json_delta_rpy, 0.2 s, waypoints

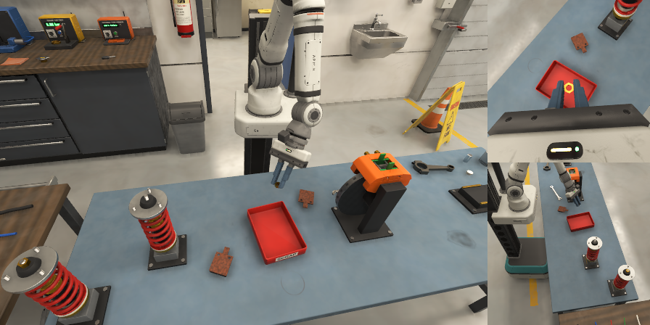R 505 12 984, 44 -34 -83, -61 -79 0, 16. Base. Camera 1017 -105 1528, -74 1 -67, 1 100 1

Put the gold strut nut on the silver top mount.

{"arm": {"position": {"x": 19.7, "y": -45.5, "z": 28.8}, "rotation": {"roll": 0.0, "pitch": 0.0, "yaw": -3.5}, "grip": 0.00}, "base": {"forward": 0.3, "left": 0.0, "turn_left": 0.0}}
